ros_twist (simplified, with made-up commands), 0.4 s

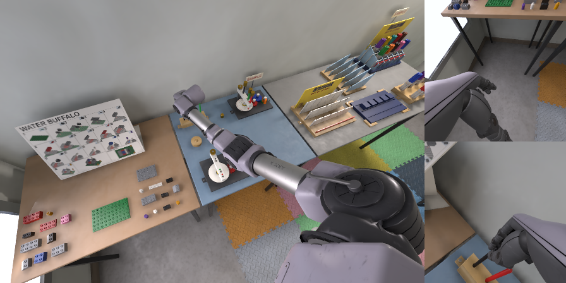R 697 -440 146, 10 -3 -99, 96 -26 11, 1, tips 15 38 124, 21 53 126, 5 55 125, -11 40 62, -27 38 56. L 76 288 52, -41 -34 -84, -86 -17 49, 96, tips 15 12 123, 26 -105 124, 5 -106 125, -16 -106 122, -40 -102 103. Base. Head -53 60. Camera 200 -53 855, 30 -40 -87, -80 -60 0

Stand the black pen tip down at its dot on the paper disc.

right_twist: {linear: {x: -0.052, y: 0.024, z: 0.115}, angular: {x: -0.01, y: -0.01, z: -0.05}}
right_gripper: {position: 0.000}
right_thumb: {thumb_x: 0.000, thumb_y: 0.000, thumb_z: 0.000}
right_index: {index_x: 0.000, index_y: 0.000, index_z: 0.000}
right_middle: {middle_x: 0.000, middle_y: 0.000, middle_z: 0.000}
right_ring: {ring_x: 0.000, ring_y: 0.003, ring_z: -0.004}
right_little: {little_x: 0.000, little_y: 0.003, little_z: -0.002}
left_twist: {linear: {x: 0.000, y: 0.000, z: 0.000}, angular: {x: 0.00, y: 0.00, z: 0.00}}
left_gripper: {position: 0.096}
left_thumb: {thumb_x: 0.000, thumb_y: 0.000, thumb_z: 0.000}
left_index: {index_x: 0.000, index_y: 0.000, index_z: 0.000}
left_middle: {middle_x: 0.000, middle_y: 0.000, middle_z: 0.000}
left_ring: {ring_x: 0.000, ring_y: 0.000, ring_z: 0.000}
left_little: {little_x: 0.000, little_y: 0.000, little_z: 0.000}
cmd_vel: {linear: {x: 0.000, y: 0.000}, angular: {z: 0.000}}
head: {pan: 0.00, tilt: 0.00}
